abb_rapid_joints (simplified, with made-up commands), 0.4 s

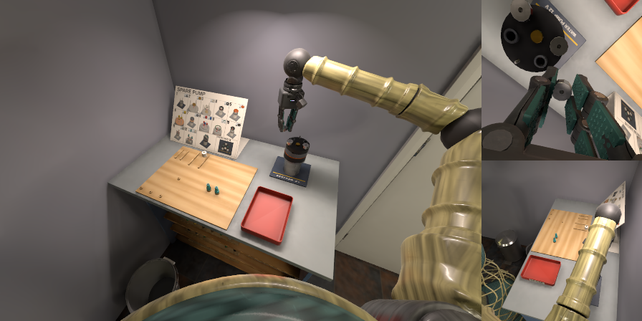R joints 101 59 91 103 -82 -98 -125, 724 -344 1116, 0 0 -100, 18 98 0, 22. Torso joints 668. Base. Head -13 43. Camera 131 -20 1522, 71 -16 -68, -23 -97 0
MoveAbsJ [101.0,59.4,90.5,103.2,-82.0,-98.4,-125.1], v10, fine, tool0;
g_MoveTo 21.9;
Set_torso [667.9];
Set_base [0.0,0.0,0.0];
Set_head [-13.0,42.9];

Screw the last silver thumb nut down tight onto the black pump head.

MoveAbsJ [99.6,65.2,91.4,103.5,-83.5,-99.3,-142.4], v200, fine, tool0;
g_MoveTo 13.1;
Set_torso [670.3];
